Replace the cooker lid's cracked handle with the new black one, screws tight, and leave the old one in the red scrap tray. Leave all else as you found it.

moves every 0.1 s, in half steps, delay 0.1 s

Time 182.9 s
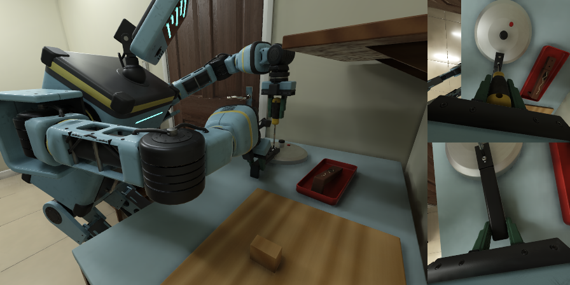C519 R538579405530588536578500437032e484531318 L559539431500600500575500434033e510491490

L500502500502390499500e491482496
L500510500502432499500
L500514500499476498500
L500512500
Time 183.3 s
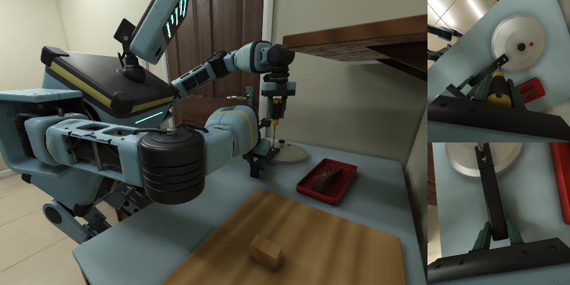C519 R538579405530588536578500437032e484531318 L559540431500600500600500501033e509488489

hold
hold
L500506500501550502500
L500506500501600502500e508518503
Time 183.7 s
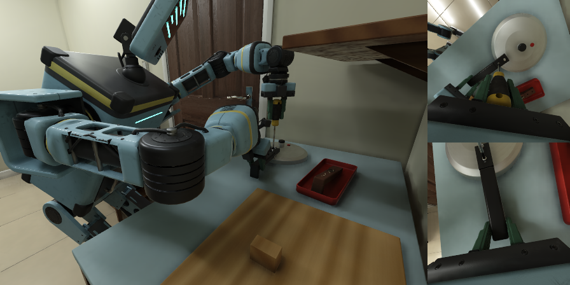C519 R538579405530588536578500437032e484531318 L559540431500600500600500499033e509488490

L501506502501618502500
L501506502498620501500e509518504
L503506501498620501500
L502506499500618500500
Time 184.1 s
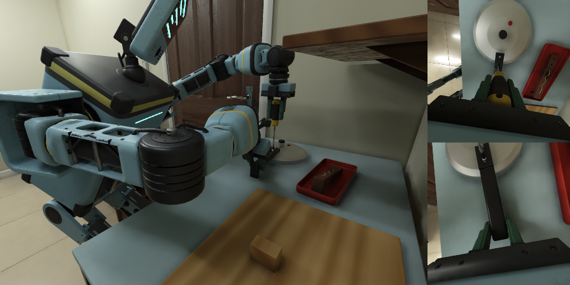C519 R538579405530588536578500437032e484531318 L559540431499600500564500423033e511492491

L502506499500618500500e507516501
L503506501498620501500
L503506501498620501500e506514504
L502506499498620501500
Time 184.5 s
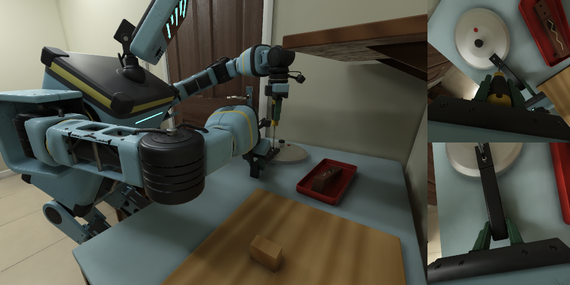C519 R538579405530588536578500437032e484531318 L559540432499600501481501402033e512495491

L502506499498620501500
L502506499498620501500e505514502
L502506499498620501500
L501506497498620501500e504512503
